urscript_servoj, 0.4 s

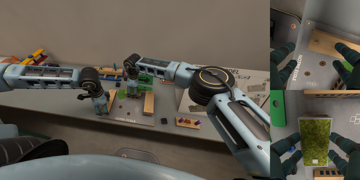R joints 87 -9 -104 56 -85 77 64, 490 90 77, 0 0 -100, -100 -1 0, 46, tips 19 -31 130, 19 32 131, -19 31 131, -19 -31 131. L joints 109 67 -123 136 -96 74 86, 337 223 102, 0 0 -100, 95 31 0, 69, tips 19 42 131, 19 -43 131, -19 -43 131, -19 43 131. Torso joints 655. Base. Camera 126 15 587, 58 10 -80, 17 -98 0
servoj([1.5215, -0.1492, -1.8162, 0.9859, -1.4794, 1.3427, 1.1170]) # right
rq_move(150) # right
set_thumb([0.019, -0.031, 0.130]) # right
set_index([0.019, 0.032, 0.131]) # right
set_middle([-0.019, 0.031, 0.131]) # right
set_ring([-0.019, -0.031, 0.131]) # right
servoj([1.9014, 1.1694, -2.1496, 2.3699, -1.6825, 1.2929, 1.4960]) # left
rq_move(98) # left
set_thumb([0.019, 0.042, 0.131]) # left
set_index([0.019, -0.043, 0.131]) # left
set_middle([-0.019, -0.043, 0.131]) # left
set_ring([-0.019, 0.043, 0.131]) # left
set_torso([0.655])
set_base([0.000, 0.000, 0.0000])

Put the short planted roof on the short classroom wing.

servoj([1.5110, -0.1425, -1.8218, 0.9932, -1.4881, 1.3226, 1.1113]) # right
rq_move(184) # right
set_thumb([0.018, -0.006, 0.122]) # right
set_index([0.020, -0.009, 0.113]) # right
set_middle([-0.018, -0.009, 0.113]) # right
set_ring([-0.018, 0.008, 0.114]) # right
rq_move(97) # left
set_thumb([0.019, 0.043, 0.131]) # left
